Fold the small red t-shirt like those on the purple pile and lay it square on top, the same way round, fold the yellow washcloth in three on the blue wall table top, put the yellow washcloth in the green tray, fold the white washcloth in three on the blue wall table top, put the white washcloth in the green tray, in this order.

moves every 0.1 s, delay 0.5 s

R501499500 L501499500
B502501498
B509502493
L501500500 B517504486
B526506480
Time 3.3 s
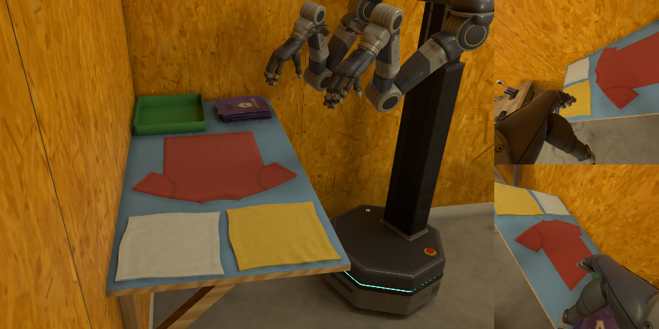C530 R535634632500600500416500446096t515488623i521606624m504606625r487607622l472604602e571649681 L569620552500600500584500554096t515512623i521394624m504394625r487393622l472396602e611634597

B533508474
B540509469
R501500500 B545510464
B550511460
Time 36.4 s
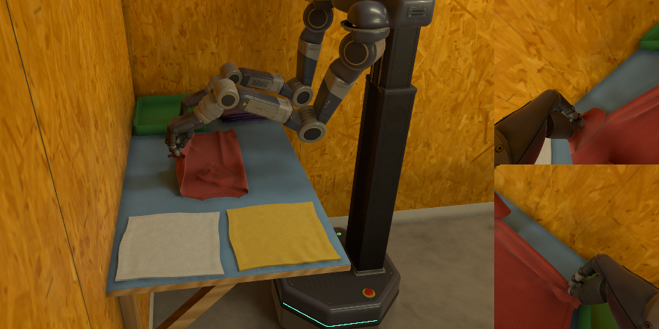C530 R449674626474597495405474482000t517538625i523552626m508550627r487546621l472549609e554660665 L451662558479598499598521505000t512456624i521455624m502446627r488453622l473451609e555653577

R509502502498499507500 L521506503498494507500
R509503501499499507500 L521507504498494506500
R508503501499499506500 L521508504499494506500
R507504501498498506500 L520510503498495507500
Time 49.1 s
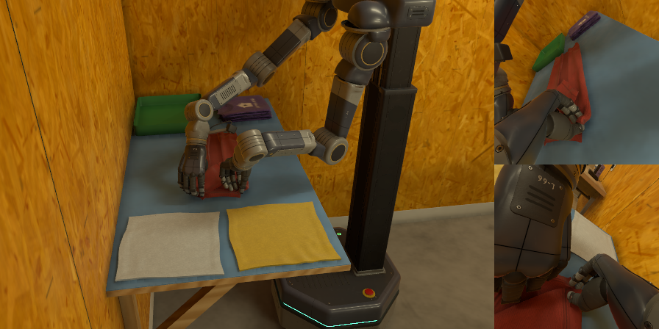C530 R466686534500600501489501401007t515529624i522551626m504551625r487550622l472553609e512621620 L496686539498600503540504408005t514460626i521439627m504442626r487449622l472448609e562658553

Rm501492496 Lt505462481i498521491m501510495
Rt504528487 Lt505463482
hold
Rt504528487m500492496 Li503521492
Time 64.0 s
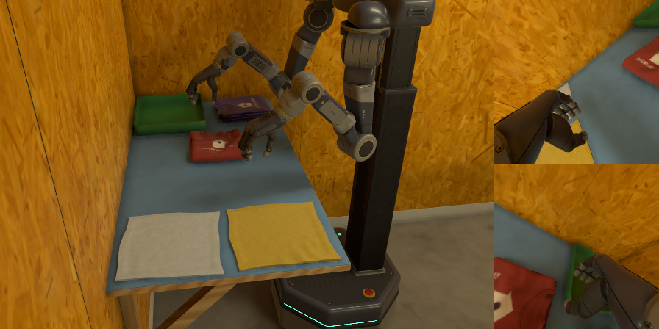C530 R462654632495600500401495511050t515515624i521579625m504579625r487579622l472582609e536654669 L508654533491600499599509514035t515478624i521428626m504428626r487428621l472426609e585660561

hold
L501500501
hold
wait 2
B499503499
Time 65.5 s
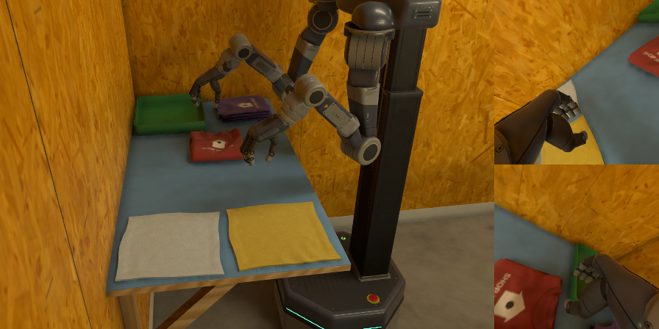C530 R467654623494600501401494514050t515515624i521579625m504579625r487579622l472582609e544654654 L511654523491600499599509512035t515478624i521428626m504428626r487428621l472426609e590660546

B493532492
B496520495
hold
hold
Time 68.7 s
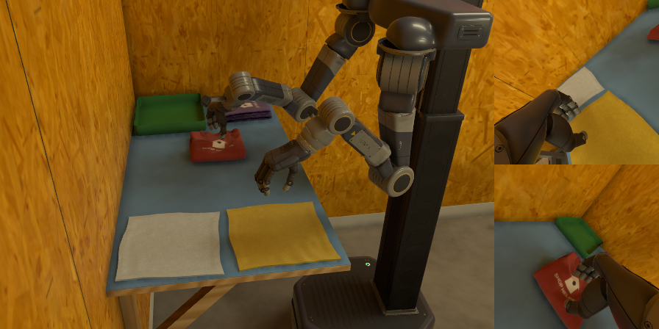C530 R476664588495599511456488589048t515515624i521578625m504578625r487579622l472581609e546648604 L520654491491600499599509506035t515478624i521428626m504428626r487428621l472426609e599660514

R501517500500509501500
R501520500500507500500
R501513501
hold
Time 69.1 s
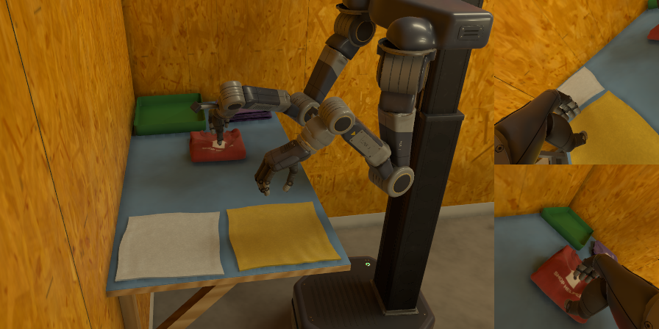C530 R476669587497599513473487595048t515515624i521578625m504578625r487579622l472581609e547647595 L520655491491600500599509506035t515478624i521428626m504428626r487428621l472426609e599660514

hold
hold
hold
hold
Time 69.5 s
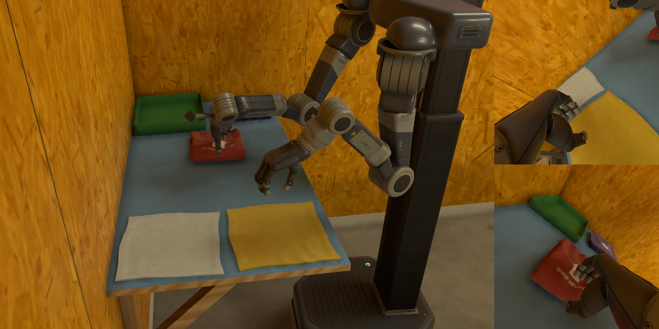C530 R476677587498599514485486598048t515515624i521578625m504578625r487579622l472581609e547646593 L520655491491600500599509506035t515478624i521428626m504428626r487428621l472426609e599660514

hold
R500500502
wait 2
R501499500
hold
R501501500
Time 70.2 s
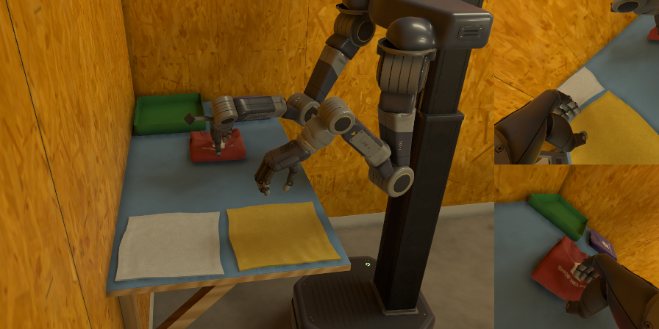C530 R476677587498599514485486598048t515515624i521578625m504578625r487579622l472581609e547646593 L520655491491600500599509506035t515478624i521428626m504428626r487428621l472426609e599660513

R502505501
R502509501
R502511501
R501511500
R501511500
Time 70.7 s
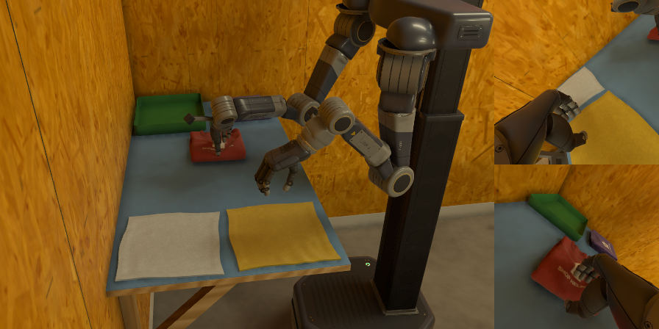C530 R476677588498599514485486598048t515515624i521578625m504578625r487579622l472581609e547646593 L520654491491600500599509506035t515478624i521428626m504428626r487428621l472426609e599660513

R501510500
R501509501
R501506501
R501503501
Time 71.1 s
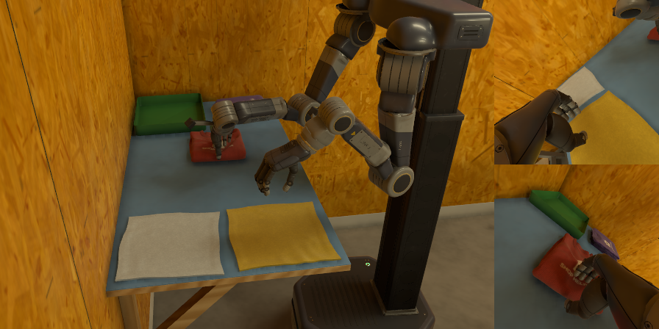C530 R476682588498599514485486598048t515515624i521578625m504578625r487579622l472581609e548647594 L520654491491600500599509506035t515478624i521428626m504428626r487428621l472426609e599660513

Rr500499500
hold
hold
Rt500505500i500495500m500495500r500495500l500494500
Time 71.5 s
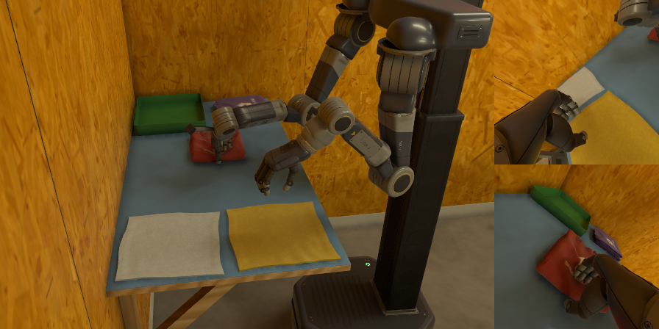C530 R476686588498599514485486598048t515515624i521578625m504578625r487579622l472581609e548647594 L520654491491600500599509506035t515478624i521428626m504428626r487428621l472426609e599660513

hold
R501501501i500495500m500495500r500495500l500494500
R501501501499500500500t500504500i500496500m500495500r500494500l500494500
Ri500496500m500495500r500494500l500494500
Rt500504500i500495500m500495500r500494500l500495500
R501501501t500504500i500495500m500495500r500494500l500495500
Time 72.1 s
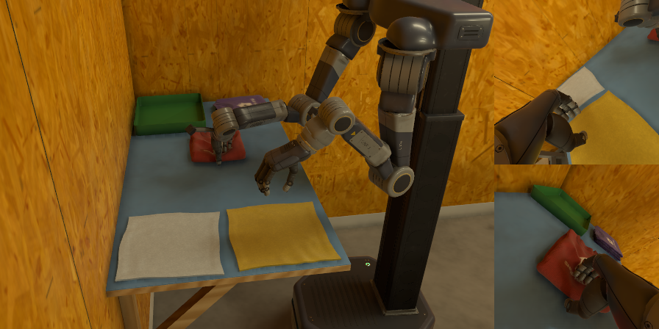C530 R476686588498599514485486598041t515519624i521575625m504575625r487576622l472576609e548647594 L520655491491600500599509506035t515478624i521428626m504428626r487428621l472426609e599660513

Rt500504500i500495500m500495500r500494500l500495500
R501501502t500505500i500495500m500495500r500494500l501495500
Rt500505500i500495500m500495500r500494500l501495500
Rt500505500i500495500m500495500r500494499l500495500
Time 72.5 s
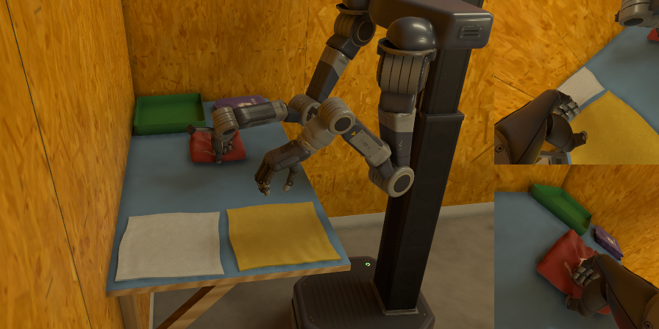C530 R476686588498599513485487598033t515522624i521570625m504569625r487569622l472569609e549648594 L520654491491600500599509506035t515478624i521428626m504428626r487428621l472426609e599660513

R501501501t500505500i500495500m500495500r500494499l500496500
R501501501499500500500t500505500i500495500m500495500r500494500l500496500
Rt500505500i500494500m500495500r500495500l500496500
R501502501t500506500i500494500m500495500r500495500l500496500
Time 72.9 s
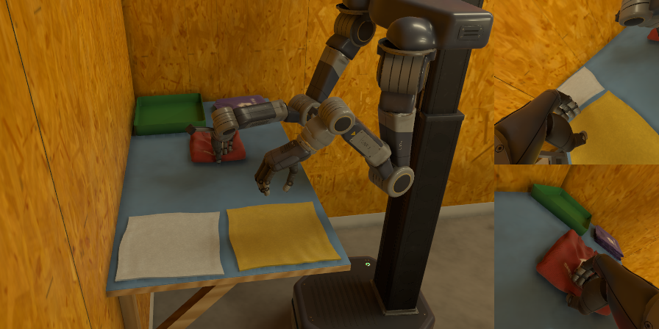C530 R476686588498599513485487598022t515526624i521564625m504563625r487562622l473563609e549648594 L520654491491600500599509506035t515478624i521428626m504428626r487428621l472426609e599660513

Rt500506500i500494500m500495500r500494500l500495500
Rt500506500i500493500m500494500r500494500l500495500
R501502501t500507499i500492498m500494499l500495500
Rt500509499i500492498m500493499l500496500
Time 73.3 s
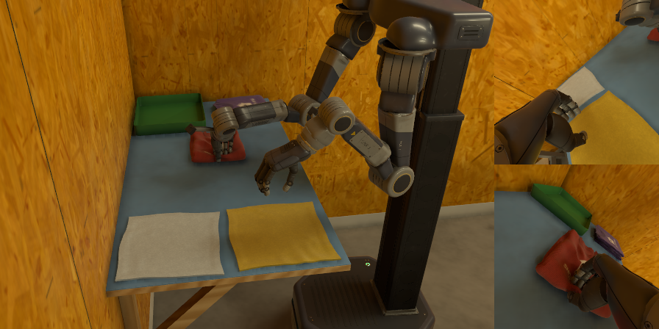C530 R476686588498599512485488598011t515532625i521558626m504557625r487555622l472558609e549648594 L520654491491600500599509506035t515478624i521428626m504428626r487428621l472426609e599660513

Rt500512497i500493498m501496499
Rt502525491i499488495m501494497
Rt504536483i498481491m501490494
Rt504538482i498479490m501489494
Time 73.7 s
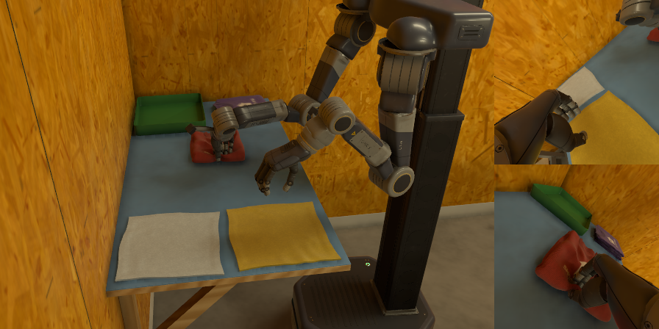C530 R476686588498599512485487598002t515534626i521551626m503551626r487548622l472551609e549648594 L520654491491600500599509506035t515478624i521428626m504428626r487428621l472426609e599660513

hold
Rr500499500
Ri498479490
R501499501
R501493502
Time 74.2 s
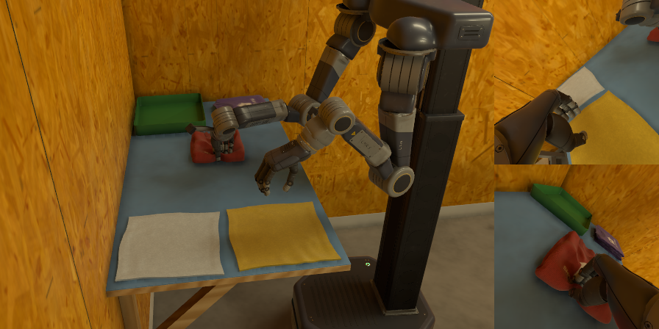C530 R476686588498599512485487598000t515537625i521551626m503550626r487548622l472549609e549648594 L520655491491600500599509506035t515478624i521428626m504428626r487428621l472426609e599660513

R501488503501500500500
R501484504501499500500
R500480504
R500479504501499501500
R500479505502498501500
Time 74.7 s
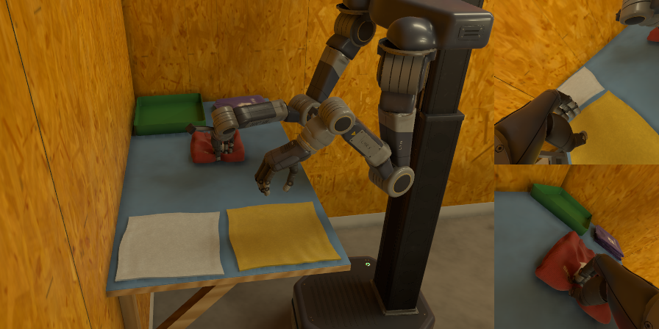C530 R476685588498599512485488598000t515538625i521551626m505551626r487547622l472549609e549648594 L520655491491600500599509506035t515478624i521428626m504428626r487428621l472426609e599660513

R501479506502497500500
R501478506
R500479507501498500500e500498496
R500481507501497500500e502499493
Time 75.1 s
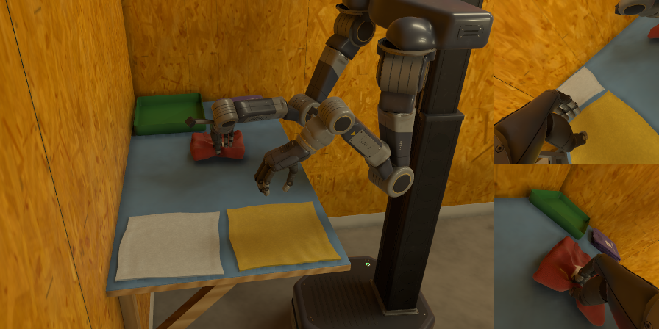C530 R476678590498599513484487598000t515538625i522551626m505551626r487547622l472549609e548647595 L520654491491600500599509506035t515478624i521428626m504428626r487428621l472426609e599660513

R501482506501498501500e502499493
R501484505501499501500e501499494
R501487505501499500500e500499496
R501492504501499500500e500499498
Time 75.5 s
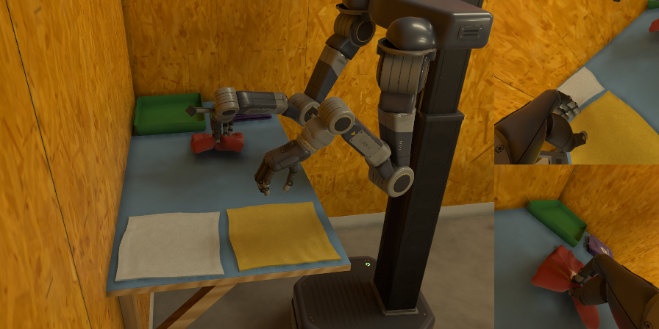C530 R476668593497599516480484597000t515538625i522551626m505551626r487547622l472549609e547647595 L519654491491600500599509506035t515478624i521428626m504428626r487428621l472426609e599660514

hold
hold
hold
R501499500
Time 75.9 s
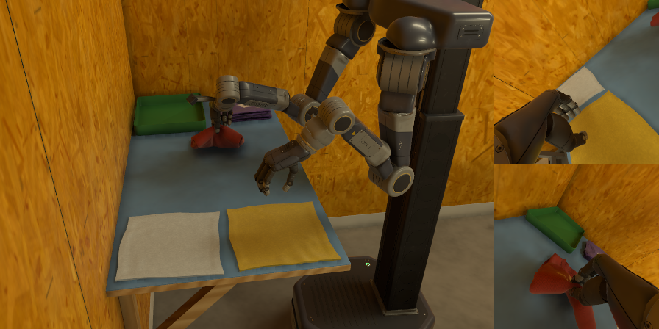C530 R476661595496599517478483596000t515538625i522551626m505551626r487547622l472549609e548647593 L520655491491600500599509506035t515478624i521428626m504428626r487428621l472426609e599660513

hold
R501499499
hold
hold
hold
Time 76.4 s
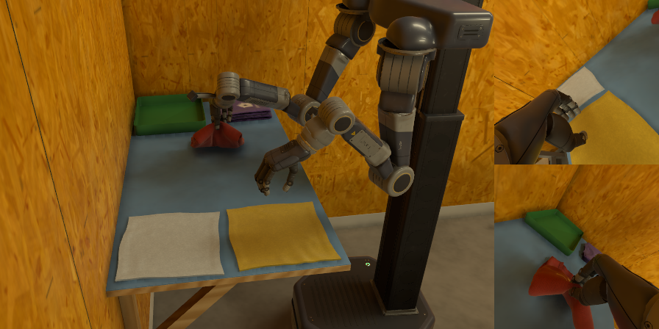C530 R476660596496598517477482596000t515538625i522551626m505551626r487547622l472549609e548647592 L520654491491600500599509506035t515478624i521428626m504428626r487428621l472426609e599660514

R501491503501499500500e500499497
R500482506502498501500e499498494
R500477507503497501500e498497494
R501475508503497501500e498496495
R501474508503497501500e499496492
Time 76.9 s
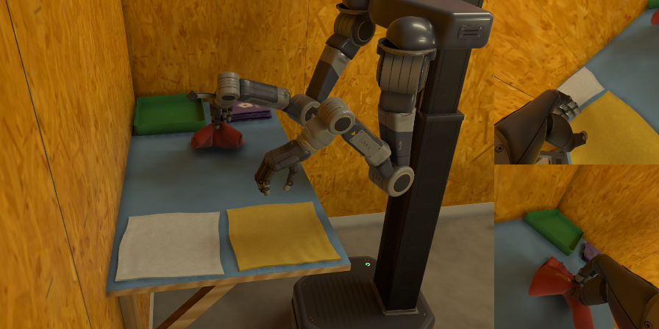C530 R476660595496598517477482596000t515538625i522551626m505551626r487547622l472549609e548647592 L520654491491600500599509506035t515478624i521428626m504428626r487428621l472426609e599660514

R500474510504497501500e500496489
R501474512505496501500e501497491
R501475513504494502500e503498493
R502475514504492502500e506500493
